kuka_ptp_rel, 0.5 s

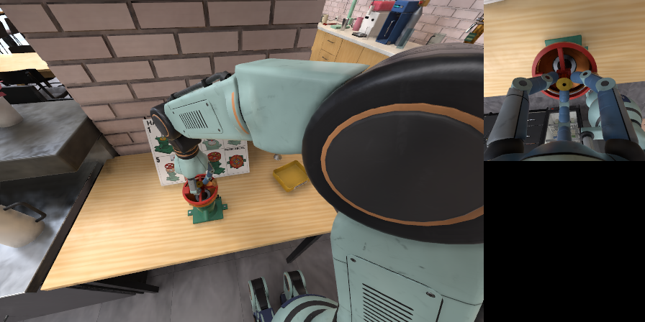R joints -38 13 96 -7 63 168, 374 285 194, 1 1 -100, -60 -80 -1, 24, tips 0 -19 147, 17 10 147, -18 10 147. Torso joints 191. Base. Camera 55 197 638, 66 -11 -74, -17 -99 0

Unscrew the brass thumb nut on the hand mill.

PTP_REL {A1 0.03, A2 -0.05, A3 -0.04, A4 0.10, A5 0.09, A6 -7.03}
GRIP(6.5)
SET_thumb({thumb_x 0.0, thumb_y 9.8, thumb_z -5.7})
SET_index({index_x -12.9, index_y -7.7, index_z -7.4})
SET_middle({middle_x 13.1, middle_y -7.0, middle_z -7.6})
